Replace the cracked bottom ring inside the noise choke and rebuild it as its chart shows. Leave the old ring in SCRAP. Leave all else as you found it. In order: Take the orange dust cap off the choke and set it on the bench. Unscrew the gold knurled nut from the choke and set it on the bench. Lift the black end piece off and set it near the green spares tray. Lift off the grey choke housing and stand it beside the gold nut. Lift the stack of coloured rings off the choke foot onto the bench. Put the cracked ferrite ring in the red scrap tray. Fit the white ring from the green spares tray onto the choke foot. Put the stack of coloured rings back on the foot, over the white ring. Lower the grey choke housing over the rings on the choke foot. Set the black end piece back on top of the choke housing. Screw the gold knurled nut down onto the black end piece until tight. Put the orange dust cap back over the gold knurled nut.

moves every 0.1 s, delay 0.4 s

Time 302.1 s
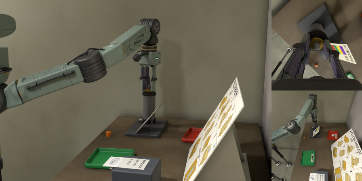C511 R514580684500600500568500427030e461549618

R500500500500524500500
R500501500500547500500
R500501500500554500500
R500501500500556500500
R500501500500556500500
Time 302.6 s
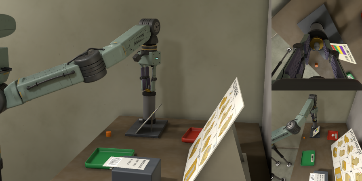C511 R514580684500600500564500423030e461549618

R500501500500556500500
R500501500500556500500
R500501500500555500500
R500500500500556500500
R500500500500555500500
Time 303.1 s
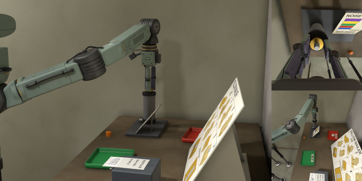C511 R514580684500600500468500405030e460548618

R500500500500555500500
R500500500500555500500
R500500500500556500500
R500500500500557500500
R500500500500493500500
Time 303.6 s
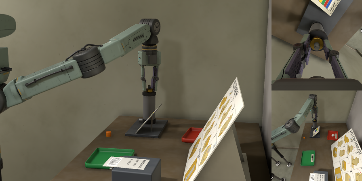C511 R514580684500600500402500480030e459546618

hold
hold
hold
hold
R500500500500508500500
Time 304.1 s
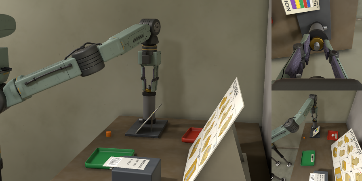C511 R514580684500600500404500529030e459544618

R500500500500517500500
R500500500500522500500
R500500500500523500500
R500500500500523500500
R500500500500521500500
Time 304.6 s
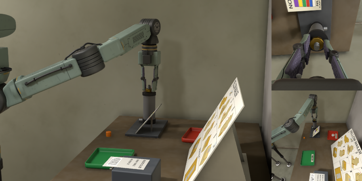C511 R514580684500600500406500533030e459544618

R500500500500514500500
hold
hold
R500500500500502500517
hold
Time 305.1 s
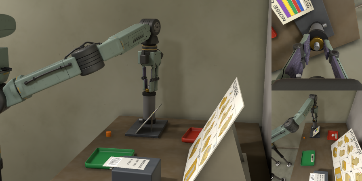C511 R514580684500600500424500565030e458544618

hold
hold
hold
hold
R500498500
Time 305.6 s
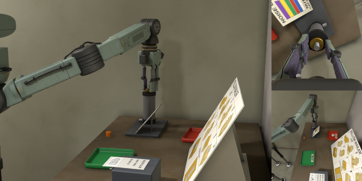C511 R514580684500600500426500567040e458543618

R500492500
R499485498500500500491
R491486491
R481492483
R474506476
R470518472
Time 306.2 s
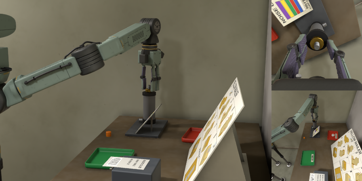C511 R514579684500600500426500567047e458543618

R469525471
R469526471
R469525471
R468526471
R468525472
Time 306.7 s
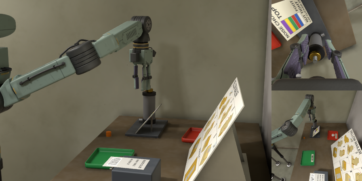C511 R504578674501600500426501567038e456540601

R468526471
R470525472
R473522475
R479517480
R486511487
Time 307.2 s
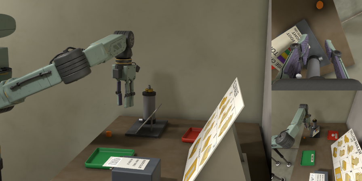C511 R487592659501600500426501567038e449544578

R493506494
hold
R500500500
hold
R500501500
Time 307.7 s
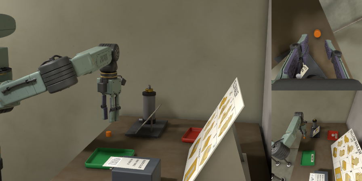C511 R474602647500600500426500567038e442548563

R500508501
R500516501
R500522501
R500524500
R500522500
R500518500
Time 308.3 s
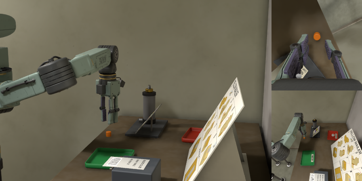C511 R473604646500600500426500567038e441549562

R500510500
hold
R500500500
R500500500501500500472
hold
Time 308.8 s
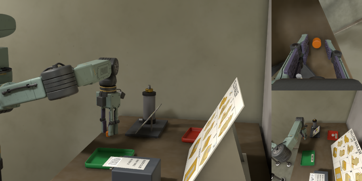C511 R474616647500600500426500567038e443554562

R500500500
hold
hold
hold
hold
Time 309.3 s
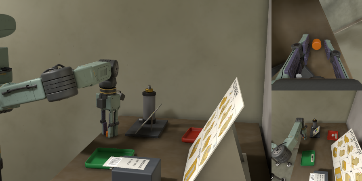C511 R473617647500600501426499567031e443555561

hold
hold
hold
hold
hold
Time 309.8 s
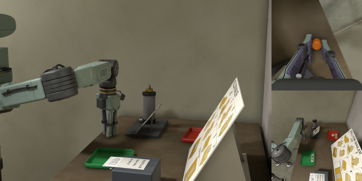C511 R473617647500600501426499567019e443555561

R500492500
R501482501
R506472506
R513466512
R520464519
R526466523
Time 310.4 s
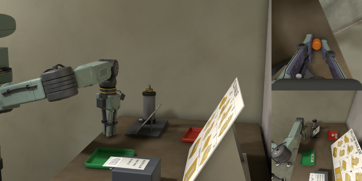C511 R473616647500600501426499567018e443554561

R528468525
R529468526
R529470527
R530470528
R530473527
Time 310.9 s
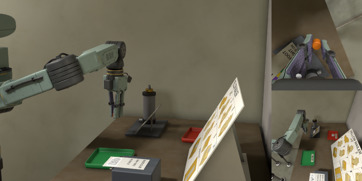C511 R482598654499600500426499567018e447547571

R530473527
R530475528
R530475528
R527480524
R522485519
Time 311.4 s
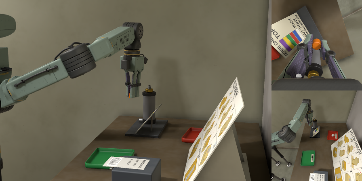C511 R498581669499600501426499567018e454541593

R515496512
R508506506
hold
R501503500
hold
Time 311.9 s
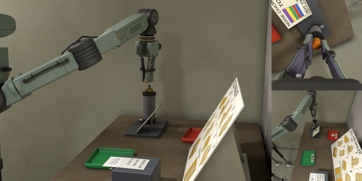C511 R512569682499600501426499567018e456538618

hold
R500501500
R500503500
R500505501499500499500
R500505501
R500505500500500500500
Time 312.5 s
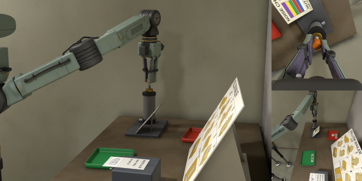C511 R514571684500600501426499567018e456539621

R500505499
R500503500
R500501500
hold
hold
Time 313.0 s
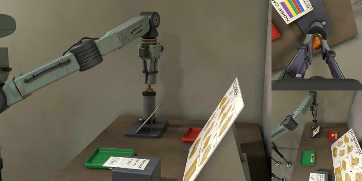C511 R514573684500600500426501567018e457540620

R500503500
R500506500
R500508500
R500508500
R500511500
R500514500
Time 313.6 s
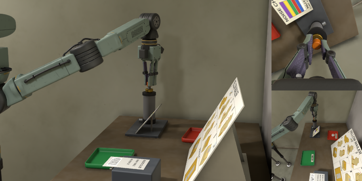C511 R514575684500600500426500567018e457541619

hold
hold
R500510500
R500506500
R500502500
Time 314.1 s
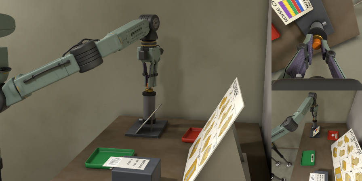C511 R514576684502600500426501567018e457541618

R500499500
R500498500
hold
hold
R500500500500500500500
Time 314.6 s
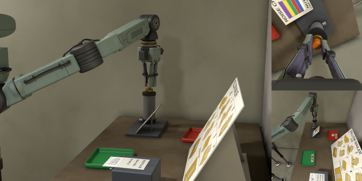C511 R514576684501600500426501567018e457541618

hold
hold
hold
R500500500500500500516
hold
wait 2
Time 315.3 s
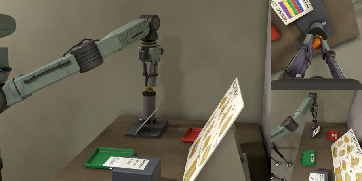C511 R514576684501600500426501567018e457541619

hold
hold
R500497500
R500490500500500501500
R498481499
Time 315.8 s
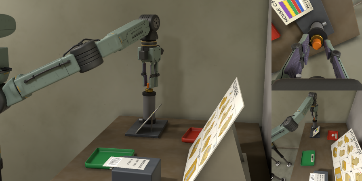C511 R514576684501600500426501567034e457541619

R493473497
R486470494500500500540
R476475488500500500540
R468481484500500500540
R467487483500500500540
R470492485500500501534
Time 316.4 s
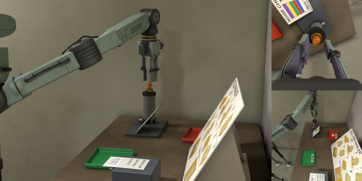C511 R513568683500600500426500567034e456538621

R478495489
R486497493
R493499497
hold
hold
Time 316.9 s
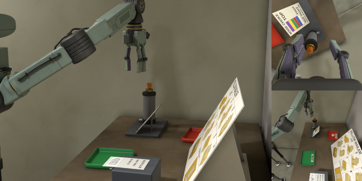C511 R498558676501600500426501567063e451531606

hold
hold
hold
hold
hold
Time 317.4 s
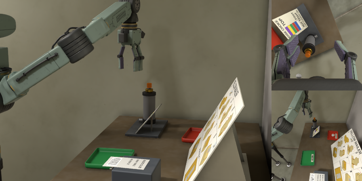C511 R494558674500600500426500567080e450530602

hold
hold
hold
hold
hold
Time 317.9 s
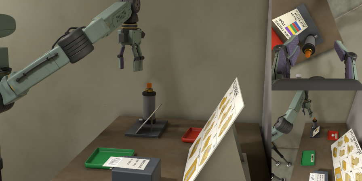C511 R494558674500600500426500567080e450530603

hold
hold
hold
hold
hold
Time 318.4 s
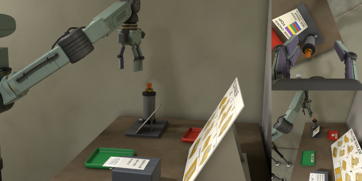C511 R494558674500600500426500567080e450530603

done
